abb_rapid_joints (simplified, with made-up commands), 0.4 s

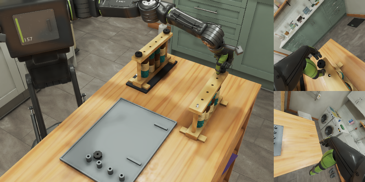R joints 91 33 -55 87 -121 100 -138, 579 -179 342, 0 0 -100, 100 0 0, 96, tips 15 -12 123, 21 106 124, 4 106 125, -13 107 122, -28 104 102. L joints 102 51 -118 31 73 -91 95, 485 683 184, 0 0 -100, 45 -89 0, 43, tips 15 -18 124, 23 -76 126, 6 -76 125, -10 -41 66, -21 -39 60. Torso joints 453. Base. Camera 1302 27 938, -71 24 -66, 34 94 -2
T_ROB_R: MoveAbsJ [91.2,32.8,-55.2,87.1,-120.7,100.2,-137.9], v10, fine, tool0;
T_ROB_R: g_MoveTo 96.0;
T_ROB_R: Set_thumb [14.9,-12.0,123.1];
T_ROB_R: Set_index [21.1,105.6,124.2];
T_ROB_R: Set_middle [3.9,106.3,125.3];
T_ROB_R: Set_ring [-12.5,106.7,121.6];
T_ROB_R: Set_little [-28.2,104.3,102.2];
T_ROB_L: MoveAbsJ [102.3,50.6,-118.2,30.7,73.2,-90.5,95.0], v10, fine, tool0;
T_ROB_L: g_MoveTo 43.1;
T_ROB_L: Set_thumb [14.8,-17.8,124.2];
T_ROB_L: Set_index [23.4,-76.3,125.7];
T_ROB_L: Set_middle [6.3,-75.6,125.1];
T_ROB_L: Set_ring [-9.8,-40.5,66.2];
T_ROB_L: Set_little [-21.0,-38.5,59.8];
Set_torso [453.4];
Set_base [0.0,0.0,0.0];

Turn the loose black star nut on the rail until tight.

T_ROB_R: MoveAbsJ [91.1,32.8,-55.2,86.9,-120.7,100.1,-137.9], v10, fine, tool0;
T_ROB_L: MoveAbsJ [102.2,50.3,-118.2,30.3,73.2,-90.4,94.7], v10, fine, tool0;
T_ROB_L: g_MoveTo 43.5;
T_ROB_L: Set_thumb [14.8,-17.5,124.2];
T_ROB_L: Set_index [23.6,-77.1,125.7];
T_ROB_L: Set_middle [6.2,-75.3,125.2];
T_ROB_L: Set_ring [-9.9,-40.6,65.4];
T_ROB_L: Set_little [-20.7,-38.6,60.0];
